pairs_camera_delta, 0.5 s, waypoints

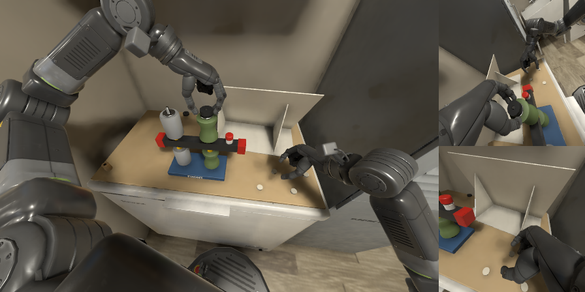R 206 69 469, -47 54 70, 15 -73 66, 32, tips 16 15 124, 15 79 125, 6 43 74, -10 40 66, -22 39 59. L -37 -99 388, 2 68 73, -99 14 -10, 37, tips 16 -21 124, 25 -74 126, 6 -73 126, -10 -42 57, -22 -41 51. Base. Head 23 44. Camera 1356, -2 -68 -74

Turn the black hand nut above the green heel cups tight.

R: position x=+0 y=+0 z=+0 rotation rx=+0.0 ry=+0.0 rz=+0.0 grip=+1 thumb thumb_x=+1 thumb_y=+0 thumb_z=+0 index index_x=+0 index_y=+0 index_z=+0 middle middle_x=+0 middle_y=+0 middle_z=+0 ring ring_x=+0 ring_y=+0 ring_z=+0 little little_x=+0 little_y=+0 little_z=+0 | L: position x=+2 y=+2 z=-2 rotation rx=-1.4 ry=-36.5 rz=-39.5 grip=+1 thumb thumb_x=+0 thumb_y=+0 thumb_z=+0 index index_x=-1 index_y=+0 index_z=+0 middle middle_x=+0 middle_y=+0 middle_z=+0 ring ring_x=+0 ring_y=+1 ring_z=+5 little little_x=+1 little_y=+1 little_z=+5 | base forward=+0 left=+0 turn_left=+0.0
